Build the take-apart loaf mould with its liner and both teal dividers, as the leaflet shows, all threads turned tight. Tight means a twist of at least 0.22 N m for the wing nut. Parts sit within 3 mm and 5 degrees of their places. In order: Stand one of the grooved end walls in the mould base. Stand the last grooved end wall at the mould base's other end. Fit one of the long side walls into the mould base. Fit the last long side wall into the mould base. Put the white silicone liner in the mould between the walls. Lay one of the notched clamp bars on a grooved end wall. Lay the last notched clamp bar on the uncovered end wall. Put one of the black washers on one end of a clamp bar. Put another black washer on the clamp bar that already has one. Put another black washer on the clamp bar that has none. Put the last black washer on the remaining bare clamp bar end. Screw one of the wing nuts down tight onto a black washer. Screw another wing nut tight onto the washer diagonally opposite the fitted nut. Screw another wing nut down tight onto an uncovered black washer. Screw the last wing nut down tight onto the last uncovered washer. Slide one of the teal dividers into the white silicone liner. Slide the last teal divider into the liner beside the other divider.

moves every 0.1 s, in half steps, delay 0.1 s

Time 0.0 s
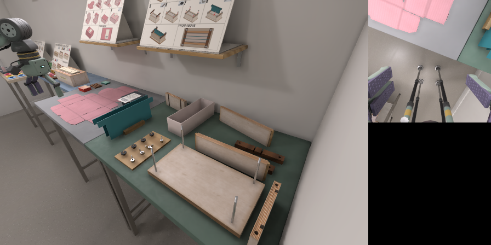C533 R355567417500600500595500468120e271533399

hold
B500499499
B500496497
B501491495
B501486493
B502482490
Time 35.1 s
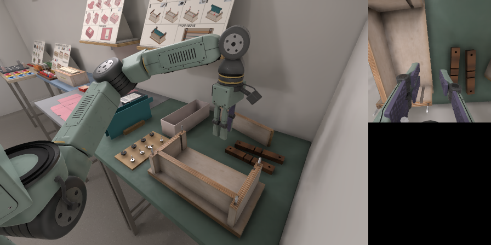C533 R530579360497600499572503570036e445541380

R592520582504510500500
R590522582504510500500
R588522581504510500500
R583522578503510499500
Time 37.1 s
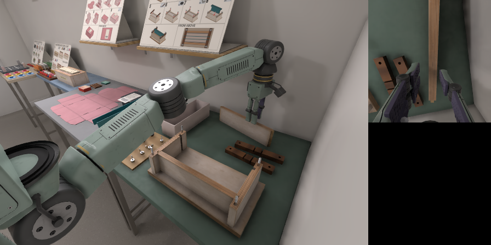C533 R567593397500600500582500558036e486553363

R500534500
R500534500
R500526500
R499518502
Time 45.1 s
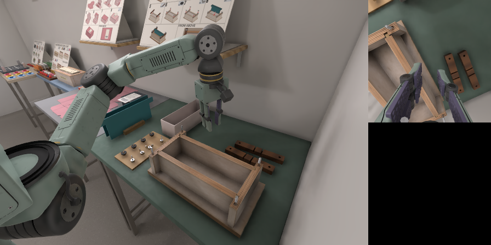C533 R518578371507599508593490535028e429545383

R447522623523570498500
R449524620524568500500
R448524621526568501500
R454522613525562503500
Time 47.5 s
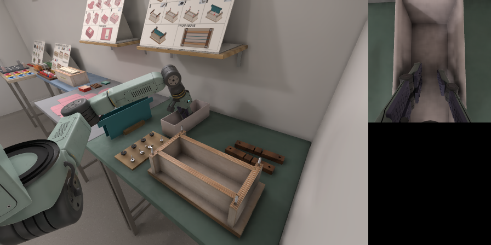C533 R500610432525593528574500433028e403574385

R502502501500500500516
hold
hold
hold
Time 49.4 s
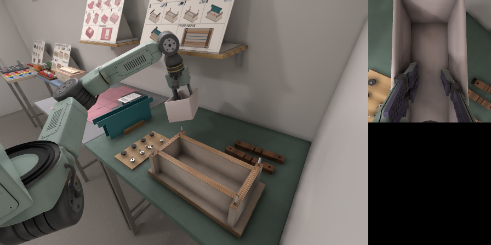C533 R498582414520597511597482486041e406554383

R521470373496446522500
R520472372500446524500
R521474375502446523500e576440478
R521478373509448519500e579442473
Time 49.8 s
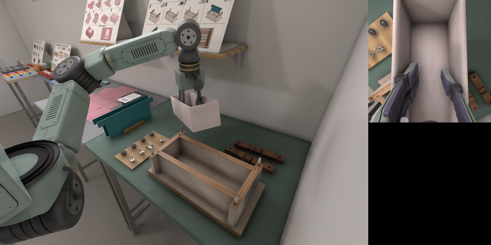C533 R503574383497599511594500534041e418537379

R518486376516452518500e579448468
R511496391518458513500e572472478
R506506406519466507500e561488487
R500514429514476502500e543490489
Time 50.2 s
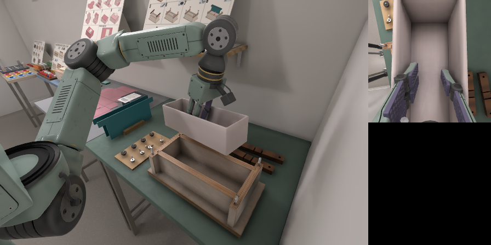C533 R507571360480597516576506564041e435526373

R497522450510484502500e532504497
R497534472504492502500e525528512
R501542489500498500500e516534518
R501536498
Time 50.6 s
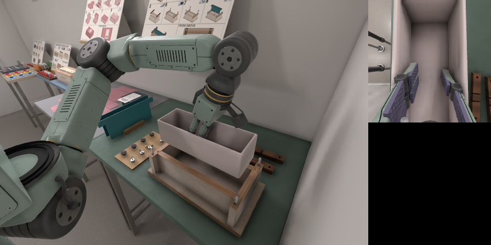C533 R507577345473594522564500577041e443528373

R499526497
R499512497
hold
hold
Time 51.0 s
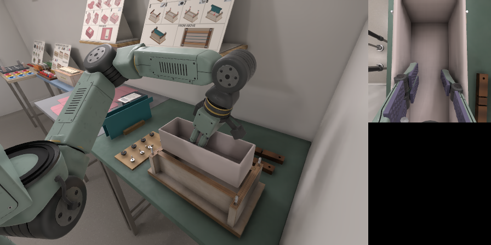C533 R507583345473594522564500577041e444531375

R500496500
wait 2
R500502500
R500506500499500497500
R500508500
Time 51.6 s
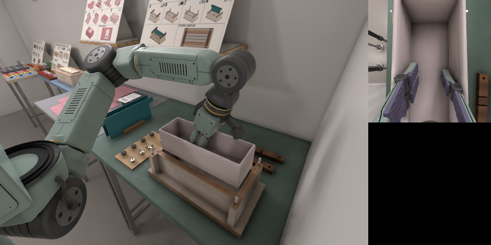C533 R507584345474594522564500577041e444531375

R500508500
R499508502
R499508502
R497510501
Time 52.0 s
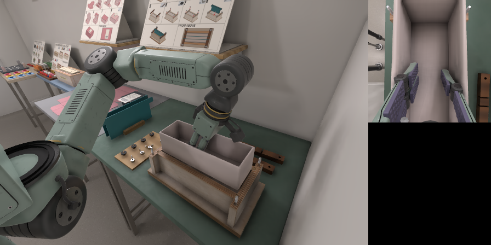C533 R507586345475594521564500577041e443533376

R498510499
hold
hold
hold
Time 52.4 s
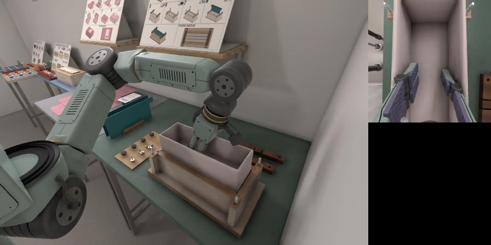C533 R506589345475594521564500577041e443534376

R503510499501500503500
R503526499503500503500
R503540499503500503500
R501546498504500502500
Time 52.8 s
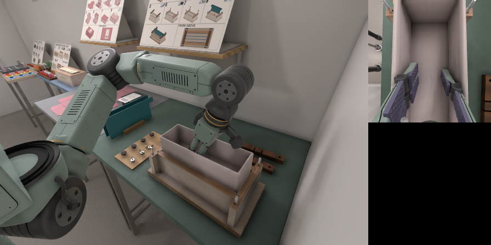C533 R507592345473594522564500577041e445534376

R501552498502500501500
R501550498
R500534500
R500518500
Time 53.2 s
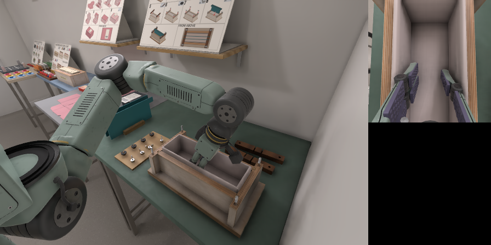C533 R507603345472593524564500577041e448539378

R500506500
R501500498
R501498498500500500490
hold
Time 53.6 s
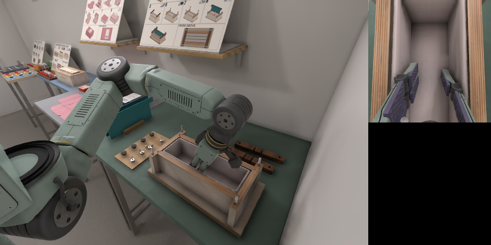C533 R507606345472593524564500577041e448540378

hold
R500500500500500500493
hold
hold
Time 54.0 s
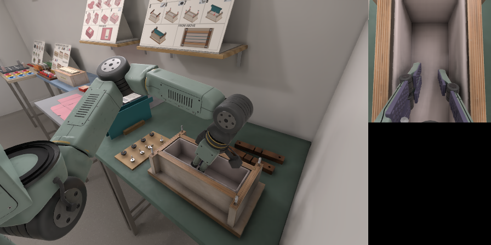C533 R507606345472593524564500577030e448540378

hold
R500484500
R503466499
R503444499
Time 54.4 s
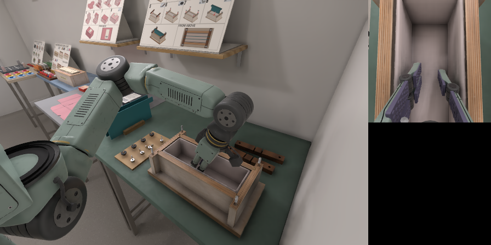C533 R507603345472593524564500577030e448539378

R500426500
R500420500
R500426500
R504442502
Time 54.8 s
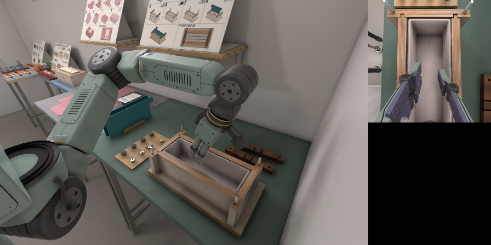C533 R507590345472593523564500577030e446533375

R510458507498500499512
R528472515495500497500
R549482527492500494500
R578488541487502490500
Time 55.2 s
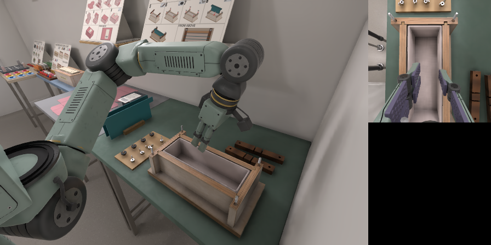C533 R512579347474594521564501577037e446530374

R592494549484502486500
R593502547485502484500
R584512541487502485500
R573534532491502487500
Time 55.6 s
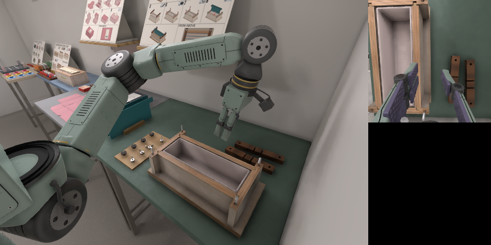C533 R531578357483598510565504576042e455536374

R566556524493502486500
R563576516494504484500
R561586511492504483500
R552582507493502486500
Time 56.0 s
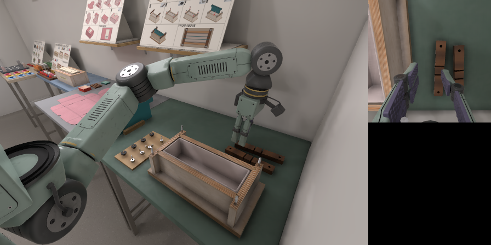C533 R545591362493600503567502574042e462545376

R539568502494502489500
R523548502497502492500
R510528502
R503514499
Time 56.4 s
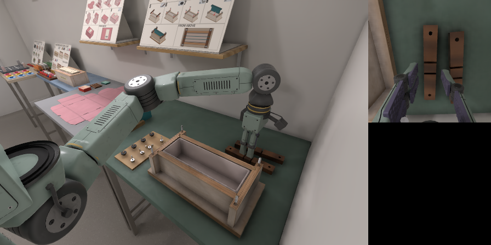C533 R553604363499600500568501574042e465554377

hold
hold
hold
R500510500
R499522502499500497500
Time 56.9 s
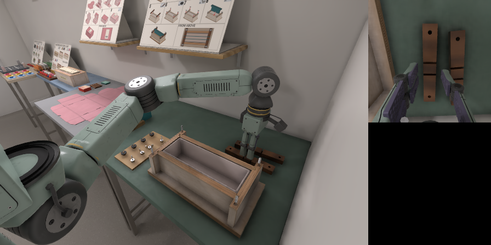C533 R553605363500600500568500574042e465555378

R499534502
R500536500
R501530498
R498520499
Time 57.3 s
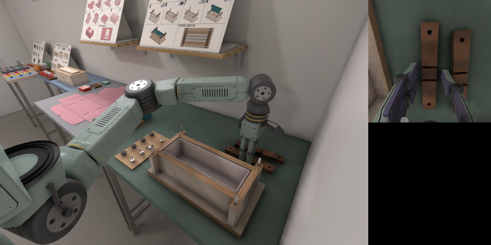C533 R553612363501600499568500573042e464558379

hold
R500502500
R502500501500500500460
R500500500500500500460
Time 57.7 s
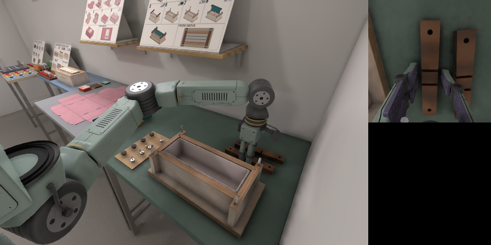C533 R553614363501600500568500574042e463559379

R500500500500500500460
hold
hold
hold
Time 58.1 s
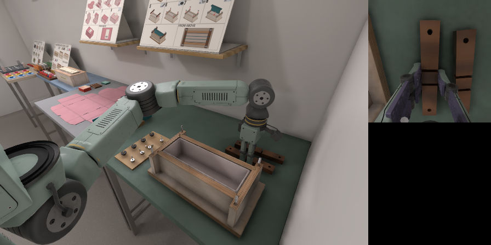C533 R553614363501600500568500574028e464559379

hold
hold
hold
hold
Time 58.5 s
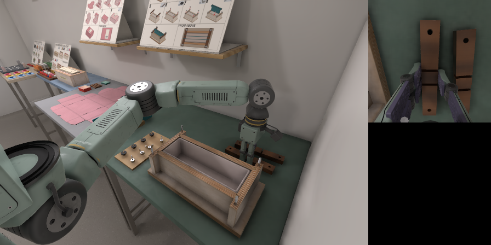C533 R553614363501600500568500574027e464559379

R501486498500502500500
R501468494500508500500
R502446481500522500500
R504428467498536499500
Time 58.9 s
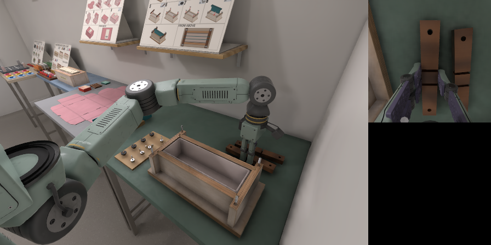C533 R553611363501600499570500572027e464558379

R509408451497552497500
R509400442497562497500
R505404441496562498500
R500416443496558498500
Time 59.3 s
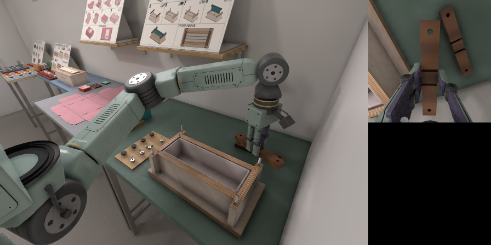C533 R555592353503600497591499541027e467550375

R488438446499556497500
R474460446501556498500
R456478433503566499500
R442490425506572501500
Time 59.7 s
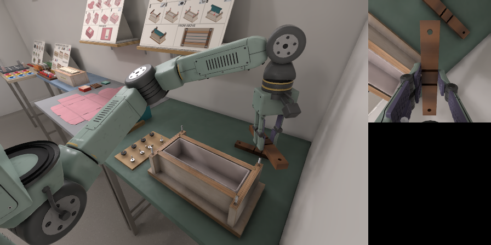C533 R553579342503600496600497504027e470545372

R441496428505568503500
R449500439503560503500e490484498
R460506453501546503500e490482498
R471512467501532503500e496496500
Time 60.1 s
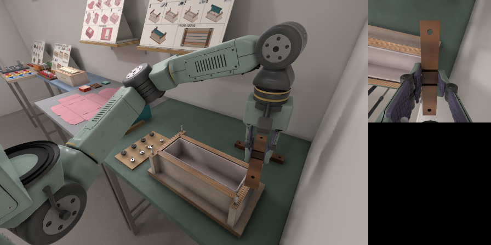C533 R540576325501600499586499449027e467544372

R486518483499518502500
R496520494
R499512497500500500500
hold
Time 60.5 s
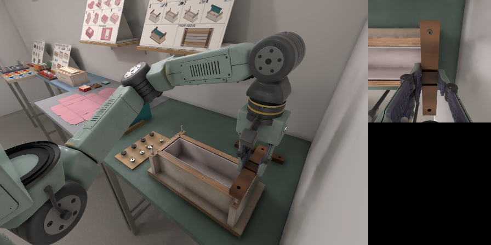C533 R536579321500600500577500436027e467544373

hold
hold
R501504503
R500508504
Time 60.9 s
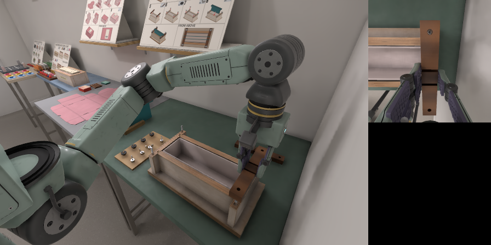C533 R536580320500600500577500437027e467544373

R501510503499500502500
R500510500
R500510500
R500510500
